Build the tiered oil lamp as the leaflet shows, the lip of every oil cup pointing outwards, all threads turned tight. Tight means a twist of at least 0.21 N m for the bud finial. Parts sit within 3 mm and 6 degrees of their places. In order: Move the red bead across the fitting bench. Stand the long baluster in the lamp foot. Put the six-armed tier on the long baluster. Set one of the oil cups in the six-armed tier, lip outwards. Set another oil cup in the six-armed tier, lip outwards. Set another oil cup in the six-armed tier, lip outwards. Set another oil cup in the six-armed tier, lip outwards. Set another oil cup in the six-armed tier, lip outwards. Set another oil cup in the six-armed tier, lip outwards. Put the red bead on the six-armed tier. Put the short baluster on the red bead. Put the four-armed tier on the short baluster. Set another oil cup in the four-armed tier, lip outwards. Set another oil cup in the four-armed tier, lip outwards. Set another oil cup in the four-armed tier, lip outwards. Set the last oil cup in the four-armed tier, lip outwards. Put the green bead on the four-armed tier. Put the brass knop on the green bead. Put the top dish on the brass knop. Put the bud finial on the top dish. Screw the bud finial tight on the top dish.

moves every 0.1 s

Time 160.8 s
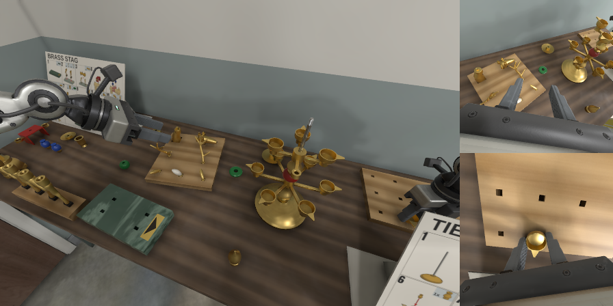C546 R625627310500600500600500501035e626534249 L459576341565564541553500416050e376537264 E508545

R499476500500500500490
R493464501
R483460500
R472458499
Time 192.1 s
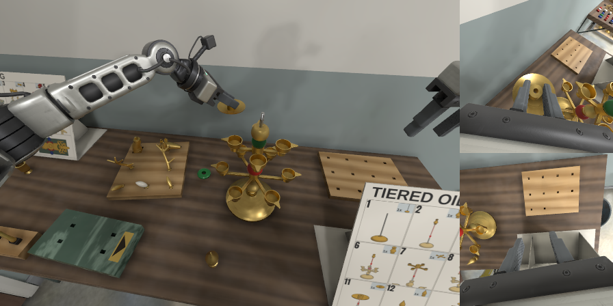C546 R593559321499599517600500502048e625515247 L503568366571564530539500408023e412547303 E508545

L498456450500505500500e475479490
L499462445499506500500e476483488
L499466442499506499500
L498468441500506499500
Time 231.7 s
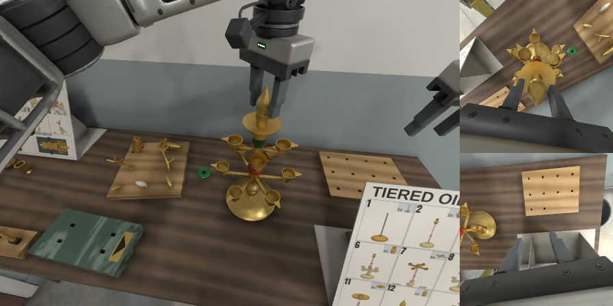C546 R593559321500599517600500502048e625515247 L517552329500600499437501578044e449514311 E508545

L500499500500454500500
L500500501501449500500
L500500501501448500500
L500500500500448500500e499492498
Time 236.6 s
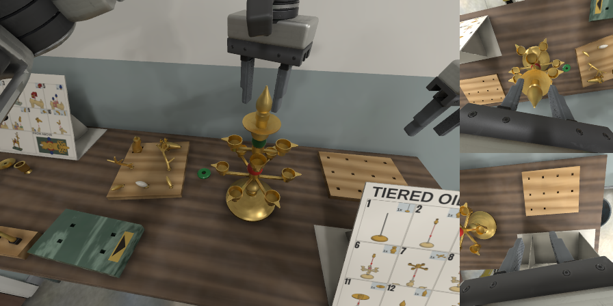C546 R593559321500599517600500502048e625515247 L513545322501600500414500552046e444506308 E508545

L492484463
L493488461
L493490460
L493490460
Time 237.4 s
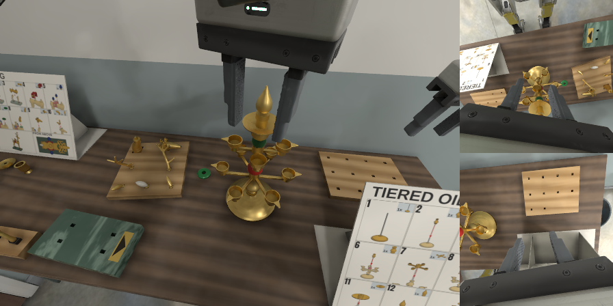C546 R593559321500599517600500502048e625515247 L508536293500600500414500552046e438498304 E508545

L500500499
hold
hold
hold
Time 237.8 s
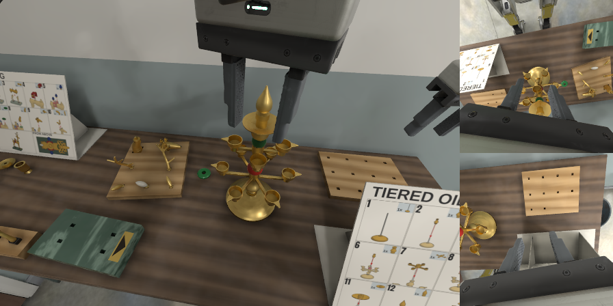C546 R593559321500599517600500502048e625515247 L508536293500600500414501552046e439498304 E508545

hold
hold
hold
hold
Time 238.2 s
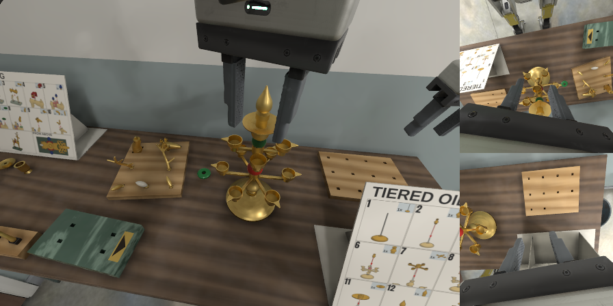C546 R593559321500599517600500502048e625515247 L508536293500600500414501552046e438498304 E508545

done
